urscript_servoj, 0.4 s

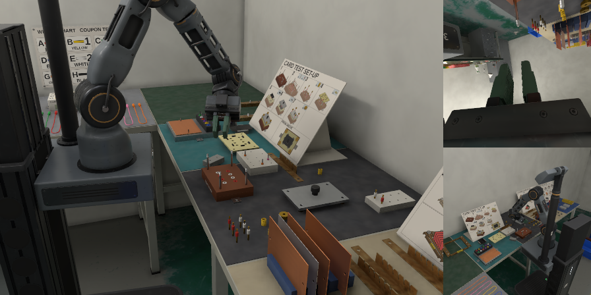R joints -18 23 122 -41 77 -29, 372 -24 174, -25 -76 -61, 95 -30 0, 16. Torso joints 523. Base. Camera 205 -999 557, 16 90 -40, 98 -17 -1
servoj([-0.3194, 0.3944, 2.1344, -0.7184, 1.3432, -0.5025])
rq_move(212)
set_torso([0.523])
set_base([0.000, 0.000, 0.0000])

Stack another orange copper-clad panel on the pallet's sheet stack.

servoj([-0.2016, 0.4074, 2.0793, -0.6682, 1.3354, -0.4058])
set_base([0.000, 0.000, 0.0004])
